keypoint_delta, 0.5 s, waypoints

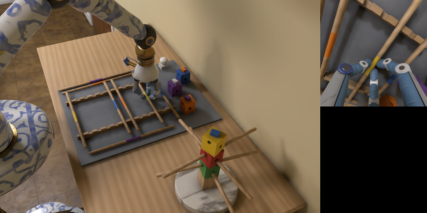R -50 774 886, 0 100 0, 91 0 41, 13, tips 0 -13 147, 12 8 146, -12 8 146. Base. Camera 807, 0 68 73, 100 0 0

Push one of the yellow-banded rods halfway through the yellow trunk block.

R500458494t500502499i501499500m499500501 B500500500
